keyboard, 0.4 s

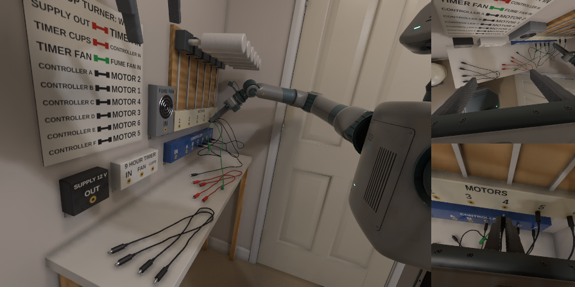R -1 147 1069, -67 70 24, 33 0 94, 12. L -122 -111 415, 0 85 52, 29 -50 82, 128. Base. Camera 403, 3 25 97, 99 -10 0

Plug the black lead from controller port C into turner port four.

R> a12 w4 e1 x11
